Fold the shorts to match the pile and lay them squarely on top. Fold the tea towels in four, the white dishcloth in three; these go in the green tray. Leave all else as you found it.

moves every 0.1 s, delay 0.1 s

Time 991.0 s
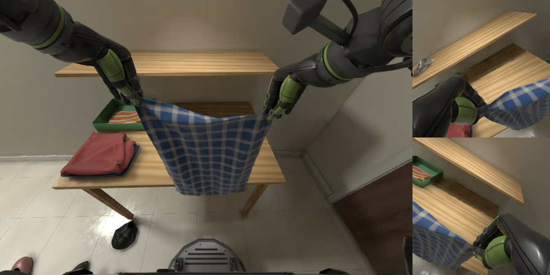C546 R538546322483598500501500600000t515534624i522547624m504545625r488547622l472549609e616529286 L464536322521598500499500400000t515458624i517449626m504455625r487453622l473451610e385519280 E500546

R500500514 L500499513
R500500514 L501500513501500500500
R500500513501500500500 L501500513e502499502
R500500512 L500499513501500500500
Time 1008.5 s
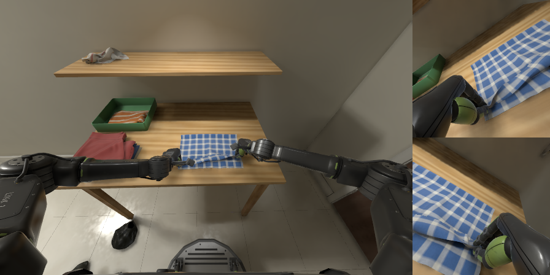C546 R543640364484599506501494600000t515535624i522547625m504546625r488547622l472549609e610576292 L469640352510598515506514401000t516458624i517448626m504455625r487453622l473451610e395573297 E500546

R499488512 L499485515501502498500
R499488513502500500500 L498485515501502498500
R499488514503500501500 L498484516502502498500
R499487514504500501500 L498484516502502498500
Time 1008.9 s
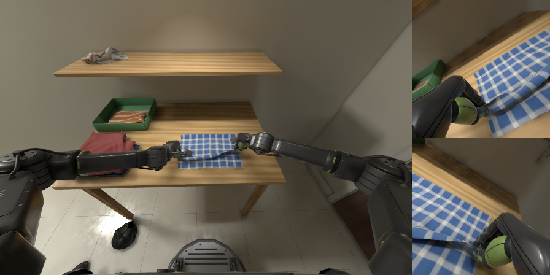C546 R542636370484598509501491600000t515535624i522547625m504546625r488547622l472549609e608574294 L468633359514598516503515401000t516458624i517448626m504455625r487453622l473451610e394569297 E500546

R499486514 L498483517501502498500
R499485514503500500500 L499482518502501498500
R499484515504500500500 L499481519504501498500
R499484516505500500500 L498480518505501499500
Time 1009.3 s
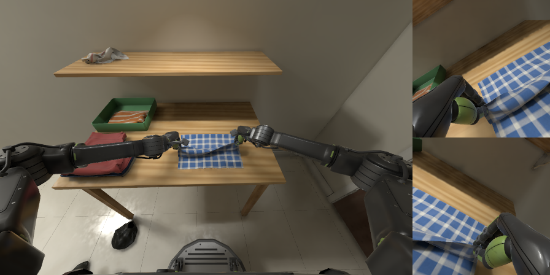C546 R542630377483598514501486599000t515535624i522547625m504546625r488547622l472549609e607572296 L468626367517597518501518402000t516458624i517448626m504455625r487453622l473451610e394566298 E500546

R498483516505500500500 L498479518505501499500
R498483516504500500500 L498479519505501499500
R499483516504500500500 L498479519506501500500
R499482516505500500500 L498479519506501500500
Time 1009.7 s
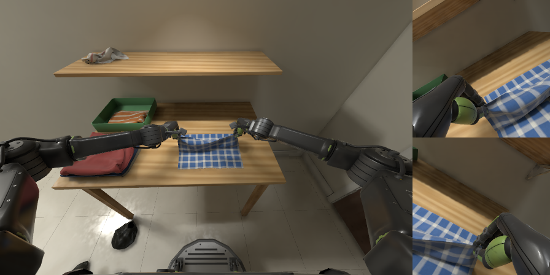C546 R542623385483596520501480598000t515535624i522547625m504546625r488547622l472549609e604570299 L467617376518595525500526403000t516458625i517448626m504455625r487453622l473451610e395563299 E500546

R498481516505500500500 L499478519506501499500
R498482516505500500500 L498479519507500499500
R498482517505500500500 L498479519508500500500
R499482517505500500500 L499480518508500500500
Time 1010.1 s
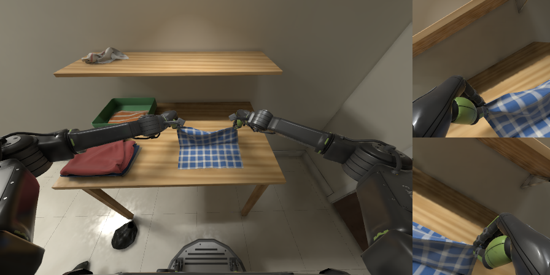C546 R541616393483595527501473596000t515535624i522547625m504546625r488547622l472549609e601568302 L466608386519592534499535406000t516458625i517448626m504455625r487453622l473451610e396561300 E500546

R499483517505500500500 L499481518508500500500
R498484517505500500500 L498482518507500500500e505494505
R498485516505500500500e491494507 L498483517507500500500
R499487515505500500500 L499486516507500499500
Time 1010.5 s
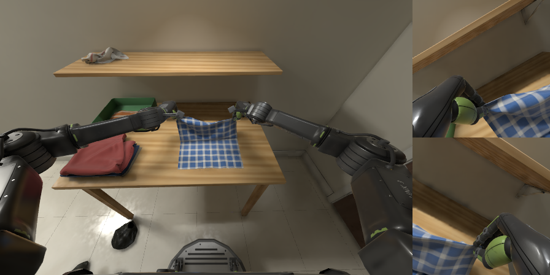C546 R540609402483593534501466594000t515535624i522547625m504546625r488547622l472549609e598566305 L465600395519588544499545411000t516458625i517448626m504455625r487453622l473451610e398558302 E500546

R499489515504500500500 L499489516507500499500
R499491514504500500500 L499491517507500500500
R498492514505500501500 L501489517506501499500e509522503
R499495511 L503491513505501499500e512543499
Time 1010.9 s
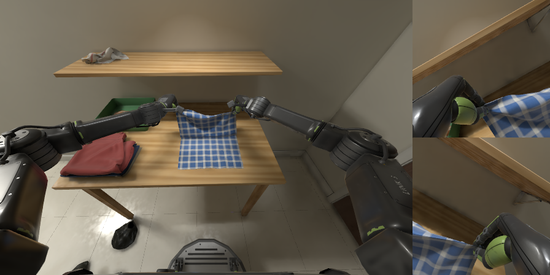C546 R539605409483590539500460592000t515535624i522547625m504546625r488547622l472549609e594565307 L465595403520583553499554416000t516458625i517448626m504455625r487453622l473451610e401563303 E500546

R499497507502500500500 L500495510504500500500e516553495
R499496506503500500500 L500493509504500500500e525556494
R500497506502501500500 L496497507503500499500e529553493
L494501504e519532494
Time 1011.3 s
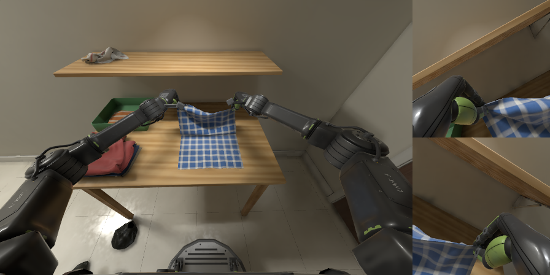C546 R539603413483589543501457590000t515535624i522547625m504546625r488547622l472549609e592566308 L466593408521580556499558418000t516458625i517448626m504455625r487453622l473451610e410586301 E500546

R500498500
hold
hold
hold
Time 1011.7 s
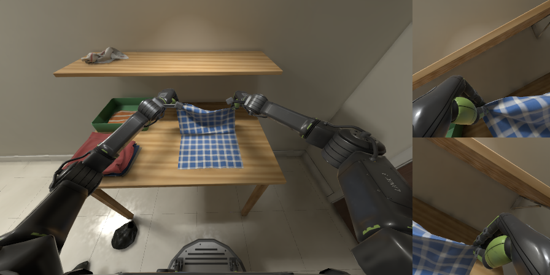C546 R539603414483589543501456590000t515535624i522547625m504546625r488547622l472549609e591565308 L464594409522579557499558419000t516458625i517448626m504455625r487453622l473451610e411588300 E500546

hold
hold
R500498492499500500500 L501498491498499501500
R501497486497500500500 L501498485496499501500
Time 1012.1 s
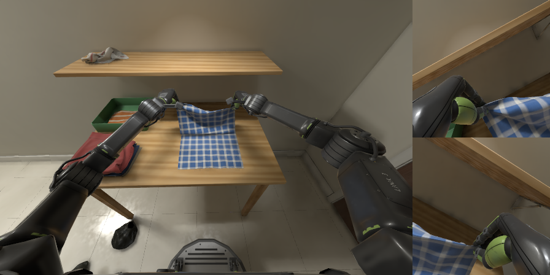C546 R539603413483589543501457590000t515535624i522547625m504546625r488547622l472549609e592565308 L465594408521580557499558419000t516458625i517448626m504455625r487453622l473451610e411588300 E500546

R502497484497500500500 L501499483495499501500
R501500483497500500500 L501500483494500501500
R501503483497500500500 L501503483493500501500
R501506484497500500500 L501505483493500500500
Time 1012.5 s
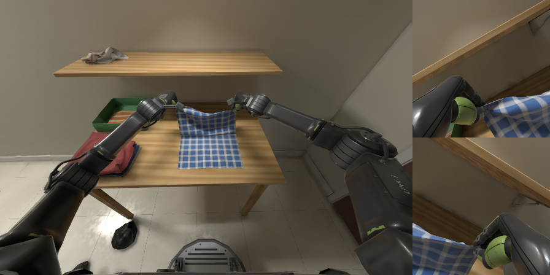C546 R539603407483590539501461592000t515535624i522547625m504546625r488547622l472549609e597565306 L465594401519584550499551414000t516458624i517448626m504455624r487453622l473451610e408588299 E500546

R501508483496499500500 L502507483493500500500
R501509483496499500500 L501508483493500500500
R501509483497500500500 L502509483494500500500
R501510483497500500500 L502511483494500500500
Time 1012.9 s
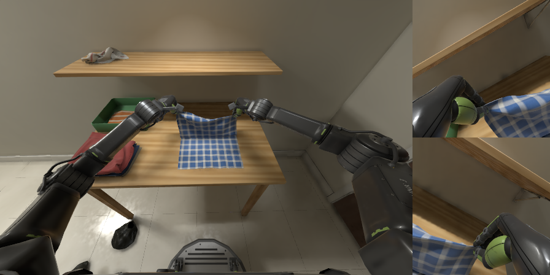C546 R540607400483592535501465594000t515535624i522547625m504546625r488547622l472549609e599565304 L465597395519589542500543410000t516458624i517448626m504455624r487453622l473451610e406588297 E500546

R501511484496500500500 L501513483495500500500
R501513484496500500500 L501514483495500500500e498507493
R501514484496500500500 L501515484495500500500e499508493
R502515485495500500500 L501516484495501500500
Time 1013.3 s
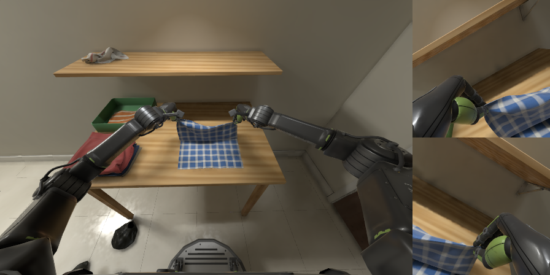C546 R540612393483594530501470595000t515535624i522547625m504546625r488547622l472549609e603567301 L466604387519592535500536407000t517458624i517448626m504455624r487453622l473451610e405590295 E500546

R502516484495500500500 L501517483495501500500
R501516484496500500500 L501516482495500500500
R501516483496500500500 L501517482495500501500
R501516483496500500500 L501516483495500500500
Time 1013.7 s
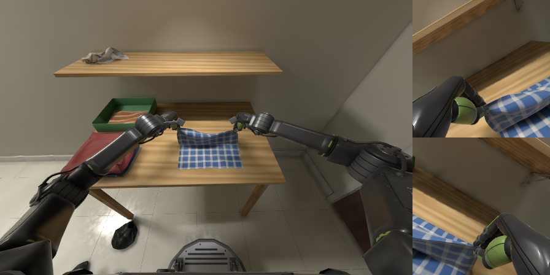C546 R541621385483596523501477597000t515535624i522547625m504546625r488547622l472549609e605570298 L467613379519594527499528404000t517458624i517448626m504455624r487453622l473451610e402593290 E500546

R501515484496500500500 L501516483495500500500
R501514485495500500500 L501515483495500500500
R501514486495500500500 L501515484495500500500
R501513487496500500500 L502516484495500500500
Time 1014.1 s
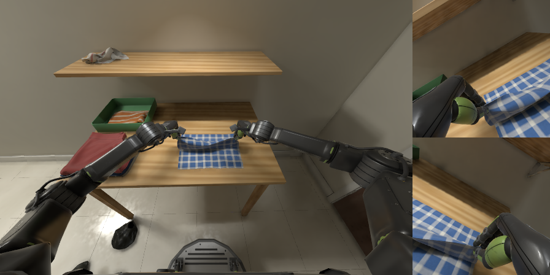C546 R542628378483597516501484599000t515535624i522547625m504546625r488547622l472549609e607572296 L467620371519596520499520402000t517458624i517448626m504455624r487453622l473451610e401596287 E500546

R501511489 L502515485496499501500
R502510490498500500500 L501515485498498502500
R502509491 L502514486499498502500
R501508493498500500500 L501514487498498502500
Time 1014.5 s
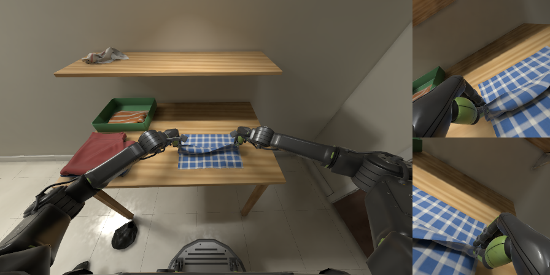C546 R542633374483598512501488599000t515535624i522547625m504546625r488547622l472549609e608574295 L468627365517597516501516401000t517458624i517448626m504455624r487453622l473451610e401598284 E500546

R500508493 L501514488498498502500e504509494
R500508493498500499500 L502514488499498502500
R501507493497500499500 L501512489499498502500
R500507494497500499500 L501512489499498503500e498498501
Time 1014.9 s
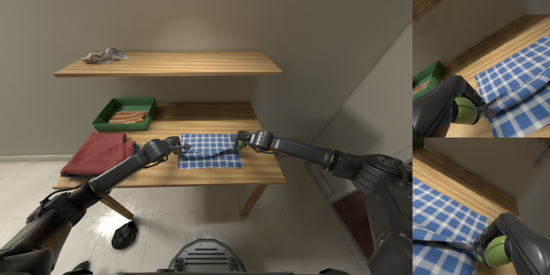C546 R543637371483598509501491600000t515535624i522547625m504546625r488547622l472549609e608575294 L468634360514598514504514401000t517458624i517447626m504455624r487453622l473451610e402602282 E500546

R500507494498500499500 L501512490499498503500e492485509
R500506495498500499500 L500511491499498502500e489476514
R500503497 L500506494499499501500e493483510
R500500498 Le498494504
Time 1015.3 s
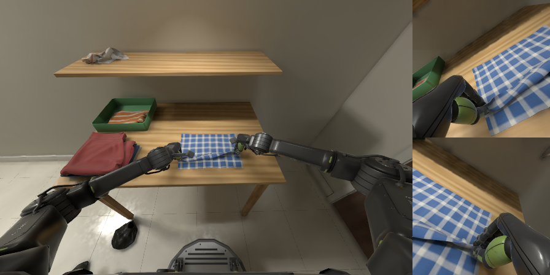C546 R543641369484599506501495600000t515535624i522547625m504546625r488547622l472549609e607575294 L468640356510599513506512401000t517458624i517447626m504455624r487453622l473451610e398595286 E500546

hold
L499499499
hold
hold
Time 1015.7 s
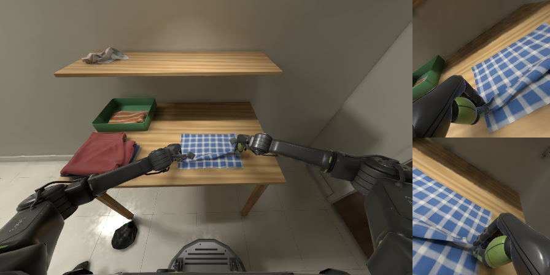C546 R543641369485599505501495600000t515535624i522547625m504546625r488547622l472549609e608575294 L468640356510599513506512401000t517457624i517447626m504455624r487453622l473451610e398594286 E500546

L500499499
R500499499t502520492i498490495m500497497r499503501l500502500 L500499498498499500500t500481492i503514495m500501499r500498500l499498500
R500499497t501504498i500507501m499512501r499512502l497513502 L501500497495497501500t499500498i504500499m499486502r499488502l496488502
R500499495t500483501i501528502m500529502r499530502l499528502 L501499497494497502500t498524501i502480501m499468503r499471502l497473502
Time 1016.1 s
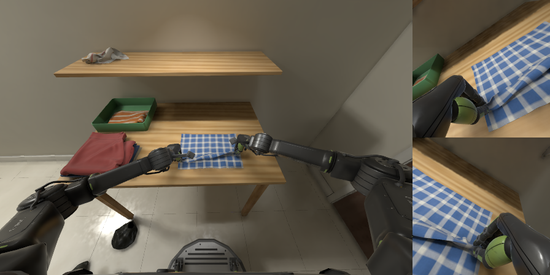C546 R543641368485599506501495600000t515536623i521549625m503548624r487551623l471552610e608575294 L468640355509599509508508401000t519458624i520447626m504453624r487450622l471447610e399594287 E500546

R500499495t500473501i500537501m500533501r498535500l500531500 L500499496496498501500t496533500i501469499m500465502r499465501l501467499
R499499495i499528500m501523500r501524498 L499500495t498532500i501470499m500478499r501475499l503477498
R499499495i499514498m501514499l501511498 L499500495t499516499i501484498m500487498r501489498l502489498
R499499496r502503499l502506499 L499500495m500494499r501497498l501495499
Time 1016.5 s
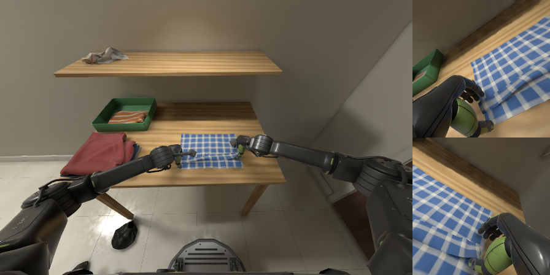C546 R543641367485599506501495600056t515510624i521583626m504580626r487583622l471583610e608576293 L468640354508600506510505401058t515491624i521416625m504419626r487416623l472416610e400594287 E500546

R500499496t500499500l501504499 L500500495
R500499495 L500500495
R500499495 L500500494i500501500r500499500
R500499496 L500500494
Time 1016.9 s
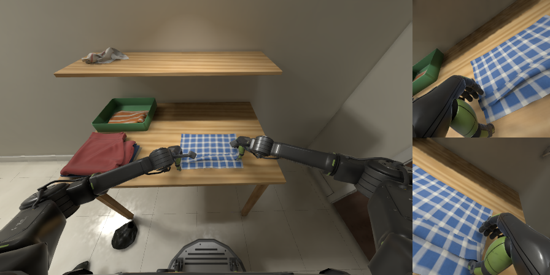C546 R543641365485599506501495600060t515509624i521585625m504584625r488584622l472587609e609576293 L468641352508600506510505401061t515491624i521415625m504416625r487415622l472413609e399595286 E500546

R500499496 L500500495
R500499495 L500500495
R500499495 L500500495
R500499495 L500499495
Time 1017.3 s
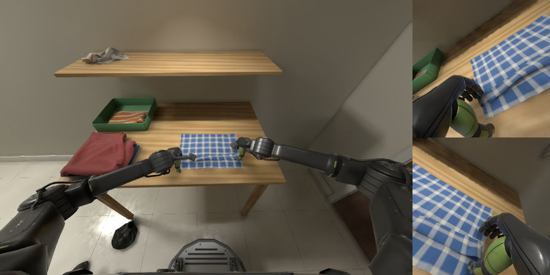C546 R543641363485599506501495600060t515509624i521585625m504584625r488584622l472587609e610576292 L468641350508600506510505401061t515491624i521416625m504416625r487415622l472413609e399595286 E500546

R500499496 L500499495
R500499497 L500500496
hold
hold
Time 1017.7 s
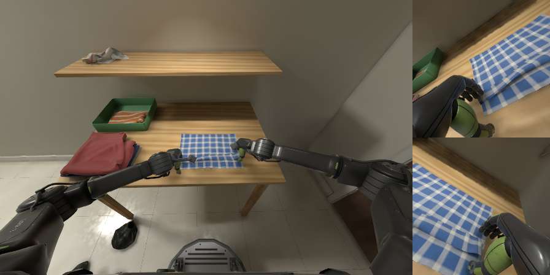C546 R543641362485599505501495600060t515509624i521585625m504584625r488584622l472587609e610576291 L468641348508600506510505401061t515491624i521416625m504416625r487415622l472413609e398595285 E500546

hold
hold
R499498499
L499499499
hold
R500499499
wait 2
R496494499498500500500 L506493502498501500500
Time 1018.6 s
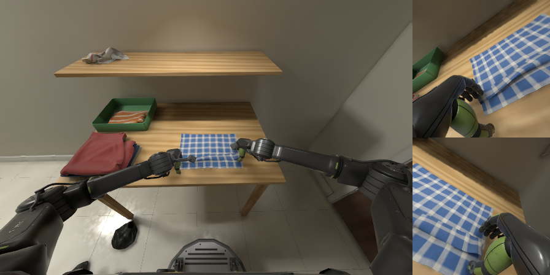C546 R543641362485599506501495600060t515509624i521585625m504584625r488584622l472587609e610576291 L468641348508600506510505401061t515491624i521416625m504416625r487415622l472413609e398595285 E500546

R492490499495500500500 L512488504496502499500
R490490499494500499500 L515488505495502499500
R489492499494500499500 L516491504494502499500
R488494497494500499500 L517493503494503498500
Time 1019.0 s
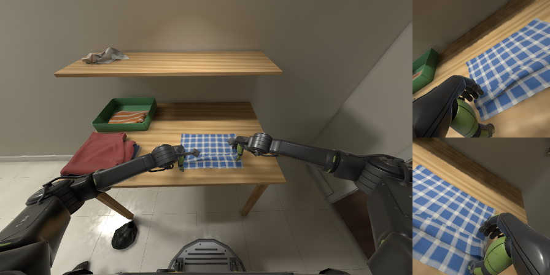C546 R539637362485599497501503600060t515509624i521585625m504584625r488585622l472587609e607573295 L475637350509600498507497400061t515491624i521416625m504415625r487415622l472413609e403594291 E500546

R487496496493499499500 L518496503493503498500
R486500495493499499500 L517501501493503499500
R486505495493500499500 L516504500493503499500
R487509494493500499500 L514509500494503499500
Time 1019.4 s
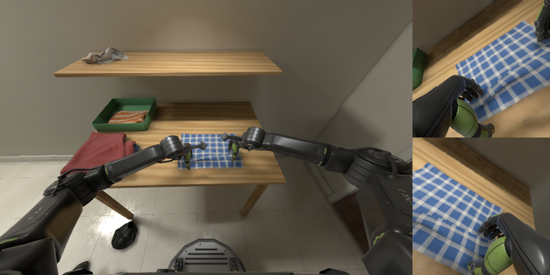C546 R533638360487598487501514599060t515509624i521585625m504584625r488585622l472587609e602573300 L482638351511598486502486401061t515491624i521416625m504415625r487415622l472413609e409593296 E500546

R489510494494500499500 L511510500495503499500
R494506495 L506506500497502499500
hold
hold
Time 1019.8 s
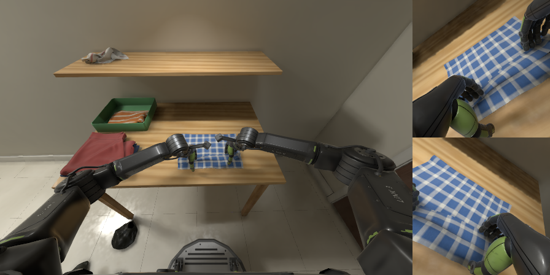C546 R530641358487597481501519598060t515509624i521585625m504584625r488585622l472587609e599574301 L486641351512597481499481402061t515491624i521416625m504415625r487415622l472413609e412594297 E500546

hold
hold
R499500498 L500501497
R499501496 L500502496
hold
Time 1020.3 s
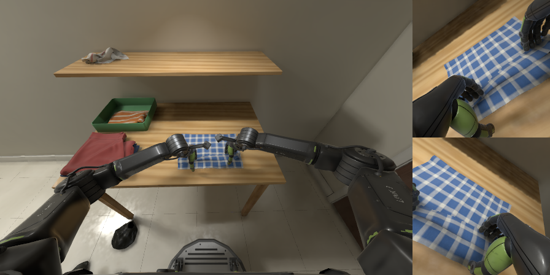C546 R530641358487597481501519598060t515509624i521585625m504584625r488585622l472587609e599574301 L486641350512597481499481402061t515491624i521416625m504415625r487415622l472413609e412594297 E500546

R501498498 L500500498
R500498499
R500499499 L500501498
R499500496 L500501497
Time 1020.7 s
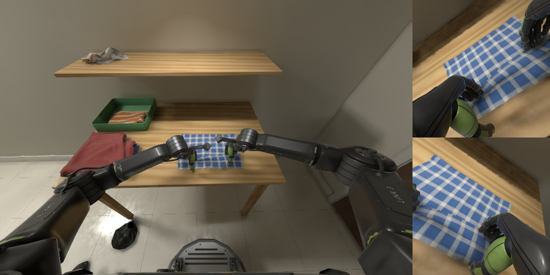C546 R530641357487597481501519598060t515509624i521585625m504584625r488585622l472587609e600574301 L486642350512597481499481402061t515491624i521416625m504415625r487415622l472413609e412594297 E500546

R500499493 L500500495
R500499491 L500500494
R499500491 L500500493
R499500491 L499500494
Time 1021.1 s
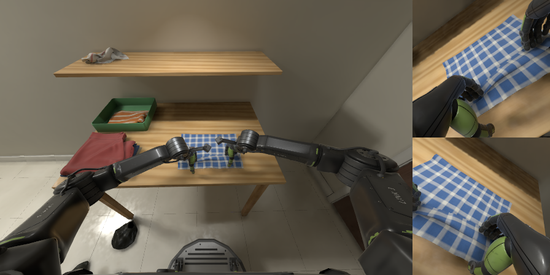C546 R530641354487597482501519598060t515509624i521585625m504584625r488585622l472587609e601575300 L486642348512597481499481402061t515491624i521416625m504415625r487415622l472413609e411595296 E500546

R500499491 L499500495
R500499491 L500499494
R500499492 L500499494
R500499492 L500500494
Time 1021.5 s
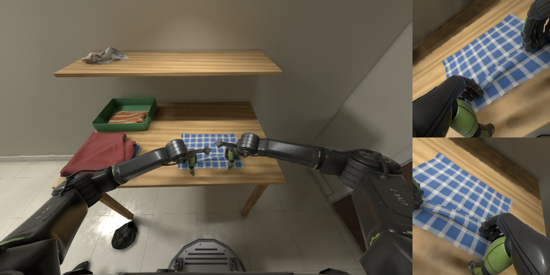C546 R530641351487597482501519598060t515509624i521585625m504584625r488585622l472587609e602575299 L486643346512597481499481402061t515491624i521416625m504415625r487415622l472413609e411595295 E500546

R500499491 L500500494
R500499491 L500500494
R499498492 L500500494
R500498492 L499500494
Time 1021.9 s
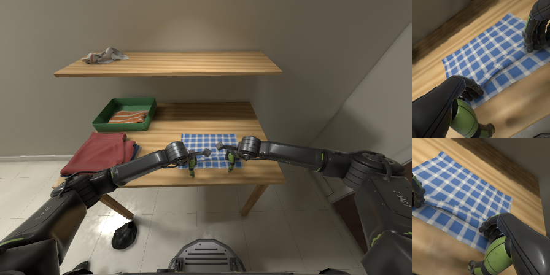C546 R530641347487597482501519598060t515509624i521585625m504584625r488585622l472587609e603575298 L486643343512597481499481402061t515491624i521416625m504415625r487415622l472413609e410596294 E500546

R500499491 L499500494
R500500491 L500500494
R500499492 L500500494
R500498492 L500501494
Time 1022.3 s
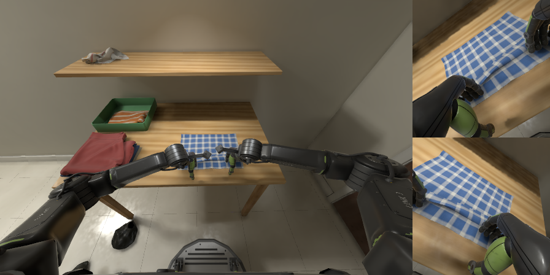C546 R530641344487597482501519598060t515509624i521585625m504584625r488585622l472587609e605575297 L486643341512598481499481402061t515491624i521416625m504415625r487415622l472413609e409596293 E500546

R499499492 L500501494
R499500494
hold
hold
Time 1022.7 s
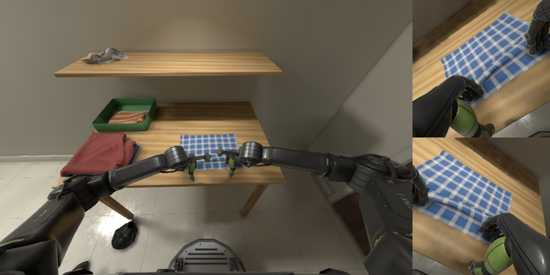C546 R530641342487597482501519598060t515509624i521585625m504584625r488585622l472587609e605576296 L486643340512598482499482402061t515491624i521416625m504415625r487415622l472413609e409597293 E500546

hold
R500492501 L500492501
R500486502 L500484504
R500488502 L500484508
R499493503 L500490510500501500500
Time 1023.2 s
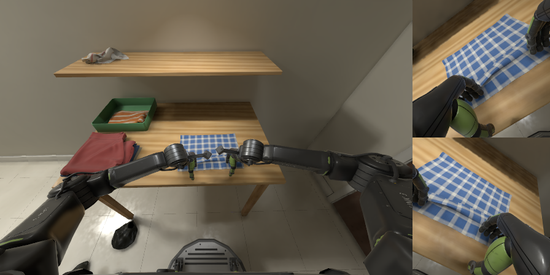C546 R530638342487597482501519598060t515509624i521585625m504584625r488585622l472587609e605574297 L486640341512598481499481402061t515491624i521416625m504415625r487415622l472413609e409595295 E500546

R498495504 L502493513500502500500
R498497505 L504495515500503500500
R497497507 L505496518500503500500
R496497508 L506496520500503500500
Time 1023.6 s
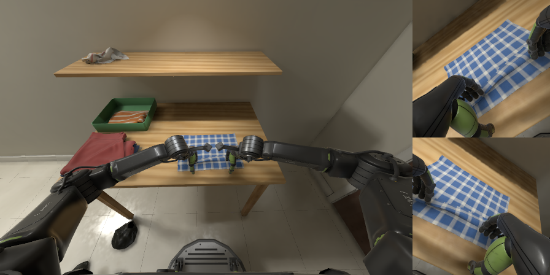C546 R529637345487597481501519598060t515509624i521585625m504584625r488585622l472587609e604573298 L487637348511597481496481402061t515491624i521416625m504415625r487415622l472413609e412592298 E500546

R494497508 L508496524500503500500
R494498508 L510497526500503499500
R493498509 L511497528501503499500
R492498509 L512497528501503500500
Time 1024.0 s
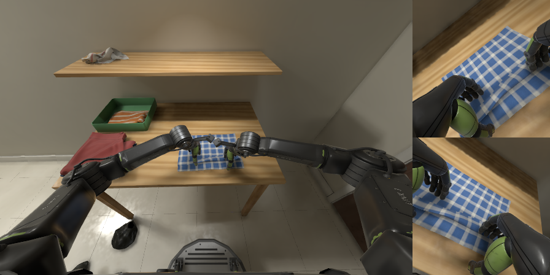C546 R527636349487597481501519598060t515509624i521585625m504584625r488585622l472587609e601573301 L491636359511597479491480402061t515491624i521416625m504415625r487415622l472413609e419589304 E500546

R492498508 L512497528501503500500
R492498507 L512497527501504500500e525495511
R493498506 L511498525501503500500
R492498504 L510498523501503500500
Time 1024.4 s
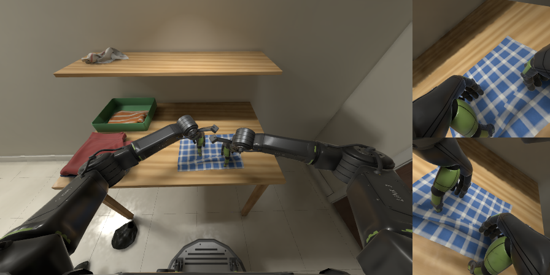C546 R523636353487597481501519598060t515509624i521585625m504584625r488585622l472587609e597573303 L496636371509597479485480403061t515491624i521416625m504415625r487415622l472413609e430586309 E500546

R493499503 L508498521
R493501501 L507500518501502499500
R494504500 L506505515
R494508500 L506509514500500500500
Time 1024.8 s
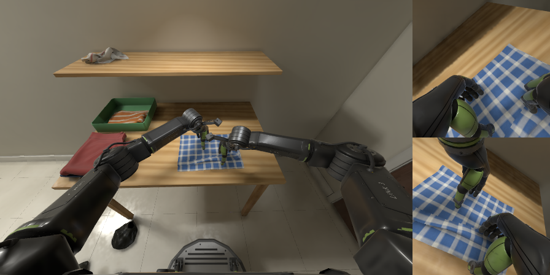C546 R520636354487597481501519598060t515509624i521585625m504584625r488585622l472587609e594574304 L500636381509597479482481404061t515491624i521416625m504415625r487415622l472413609e439583311 E500546

R494511500 L506511513
R494511500 L505512511
R497506500 L502507506
L500501501
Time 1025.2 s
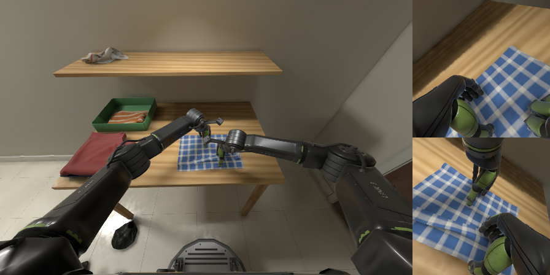C546 R518641354487597481501519598060t515509624i521585625m504584625r488585622l472587609e592576305 L502642386508597478482480404061t515491624i521416625m504415625r487415622l472413609e447582312 E500546

hold
hold
hold
R499499499
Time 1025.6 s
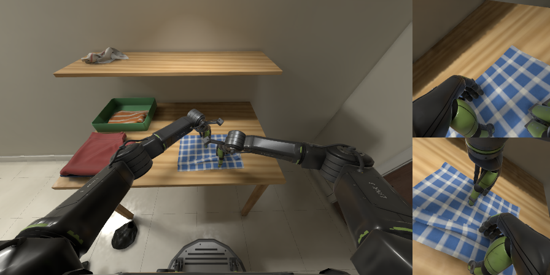C546 R518641354487597481501519598060t515509624i521585625m504584625r488585622l472587609e592576305 L502642386508597479482481404061t515491624i521416625m504415625r487415622l472413609e447582312 E500546

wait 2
R499499499 L499499498
hold
R499499499
hold
L499500499
L499503499
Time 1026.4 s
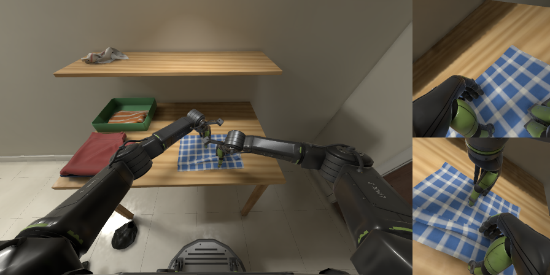C546 R518641354487597481501519598060t515509624i521585625m504584625r488585622l472587609e592576305 L502642386508597479482481404061t515491624i521416625m504415625r487415622l472413609e447582312 E500546

L500504498
L500503498
L500502498
L500502497
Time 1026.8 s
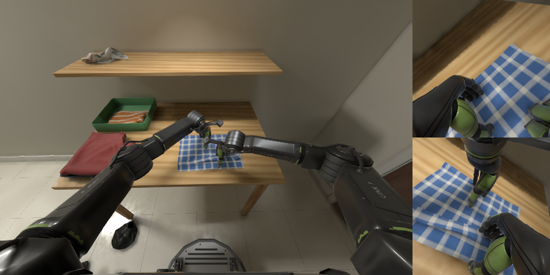C546 R518641354487597481501519598060t515509624i521585625m504584625r488585622l472587609e592576305 L502643386508597479482481403061t515491624i521416625m504416625r487415622l472413609e447583312 E500546

L500502497
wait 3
L499502498
hold
hold
Lm500498501
hold
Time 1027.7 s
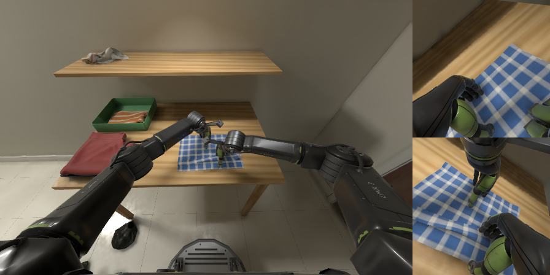C546 R518641355487597481501519598060t515509624i521585625m504584625r488585622l472587609e592576305 L502644387508598480482481403060t515491624i521416625m504416625r487415622l472413609e447583312 E500546

hold
R499500499
R499503499 Lm501498501
R500503499 Lm501497502
hold
R500500500 Lm500497502
